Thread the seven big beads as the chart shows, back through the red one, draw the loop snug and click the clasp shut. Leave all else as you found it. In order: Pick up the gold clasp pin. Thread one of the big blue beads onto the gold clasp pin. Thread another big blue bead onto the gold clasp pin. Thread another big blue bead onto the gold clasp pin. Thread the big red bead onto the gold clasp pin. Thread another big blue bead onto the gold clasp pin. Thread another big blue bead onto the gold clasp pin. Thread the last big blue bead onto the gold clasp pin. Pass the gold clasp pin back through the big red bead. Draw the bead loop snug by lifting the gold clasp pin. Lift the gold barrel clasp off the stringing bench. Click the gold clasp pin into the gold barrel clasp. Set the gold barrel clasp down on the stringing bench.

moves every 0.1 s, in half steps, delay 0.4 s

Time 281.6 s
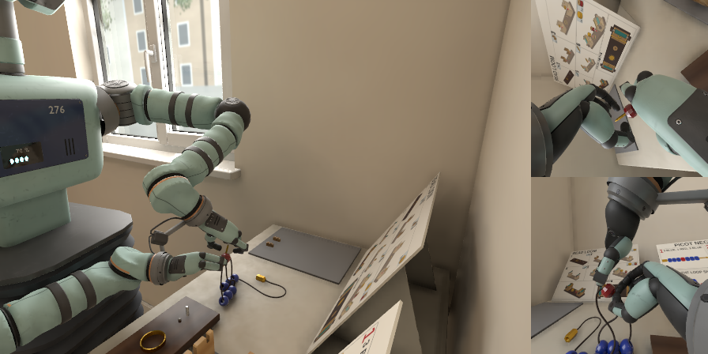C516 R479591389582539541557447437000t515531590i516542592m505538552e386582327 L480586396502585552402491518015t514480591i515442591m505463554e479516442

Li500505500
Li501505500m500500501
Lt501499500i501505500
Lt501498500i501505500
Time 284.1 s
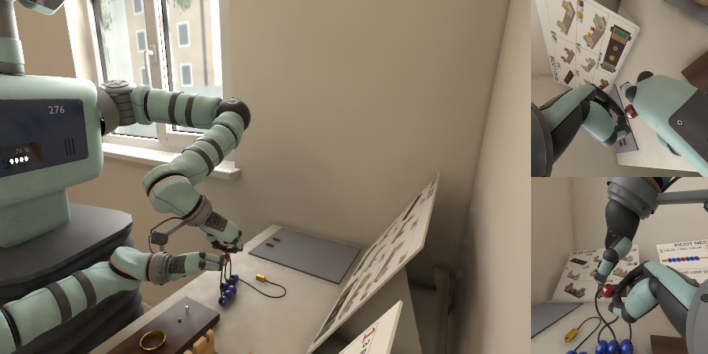C516 R479591389582539541557447437000t515531590i516542592m505538552e386582327 L480586396502585553402491518000t515468590i516458591m506463554e479516442

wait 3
Rt501506497i501495497
Rt500501500i500499500
Rt500499500i500501500
Rt500498500i500502500
Rt500497500i500503500
Rt500497500
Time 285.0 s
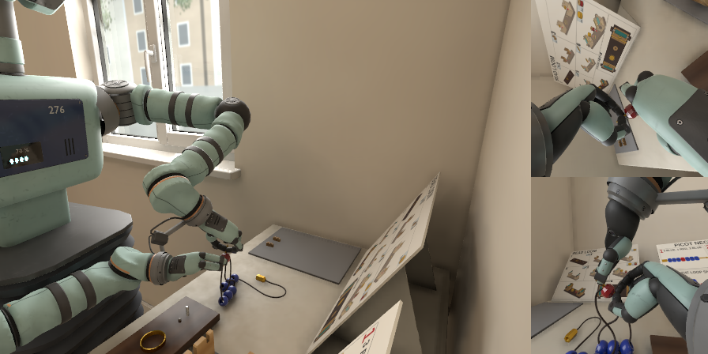C516 R479591389582539541557447437000t515531590i517542592m505538552e386582327 L480586396502585553402491518000t515468590i516458591m506462553e479516442

Rt499493500i498510500m500499503
Rt499488500i498515500m500499505
Ri498515500m500500506
Rm500500505
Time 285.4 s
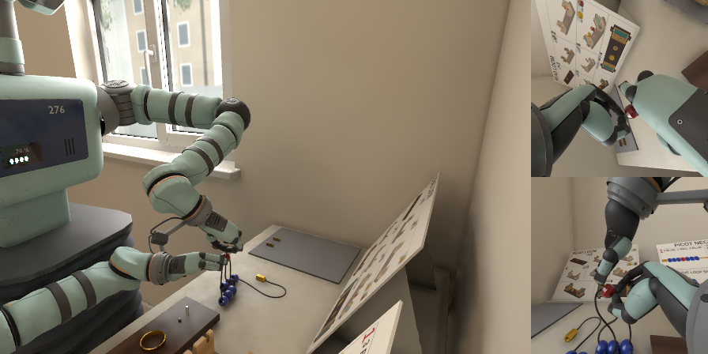C516 R479591389582539541557447437001t515528591i517545592m505538552e386582327 L480586396502585553402491518000t515468590i516458591m506462553e479516442

Rt500498500m500500505
hold
hold
hold
